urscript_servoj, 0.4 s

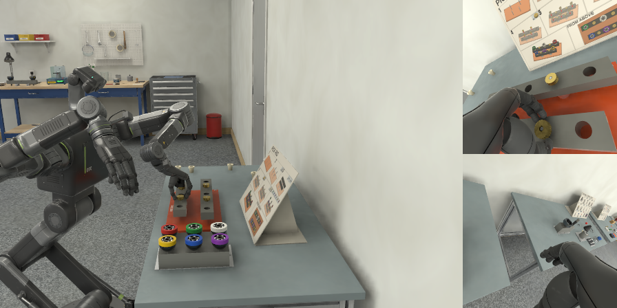R joints 134 71 -97 101 -103 95 -127, 474 -431 321, 0 0 -100, 88 -47 0, 96, tips 15 -12 123, 21 106 124, 4 106 125, -13 107 122, -28 104 102. L joints 112 18 -109 118 75 -100 145, 422 83 94, 1 -1 -100, -68 -73 0, 33, tips 15 -23 124, 24 -70 126, 7 -71 125, -10 -41 66, -22 -40 59. Torso joints 229. Base. Camera 1073 -1407 706, -27 93 -26, 96 28 -1
servoj([2.3452, 1.2419, -1.6988, 1.7625, -1.7999, 1.6622, -2.2238]) # right
rq_move(0) # right
set_thumb([0.015, -0.012, 0.123]) # right
set_index([0.021, 0.106, 0.124]) # right
set_middle([0.004, 0.106, 0.125]) # right
set_ring([-0.013, 0.107, 0.122]) # right
set_little([-0.028, 0.104, 0.102]) # right
servoj([1.9574, 0.3169, -1.9061, 2.0601, 1.3154, -1.7509, 2.5289]) # left
rq_move(167) # left
set_thumb([0.015, -0.023, 0.124]) # left
set_index([0.024, -0.070, 0.126]) # left
set_middle([0.007, -0.071, 0.125]) # left
set_ring([-0.010, -0.041, 0.066]) # left
set_little([-0.022, -0.040, 0.059]) # left
set_torso([0.229])
set_base([0.000, 0.000, 0.0000])

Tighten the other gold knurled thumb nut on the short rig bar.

servoj([2.3483, 1.2431, -1.7128, 1.7672, -1.7996, 1.6549, -2.2185]) # right
servoj([1.9971, 0.1668, -1.9890, 1.7776, 1.7166, -1.8052, 2.9643]) # left
rq_move(196) # left
set_thumb([0.015, -0.028, 0.124]) # left
set_index([0.024, -0.063, 0.126]) # left
set_middle([0.007, -0.066, 0.125]) # left
set_ring([-0.010, -0.040, 0.066]) # left
set_little([-0.021, -0.040, 0.059]) # left
set_torso([0.231])
set_base([0.000, 0.000, -0.0002])
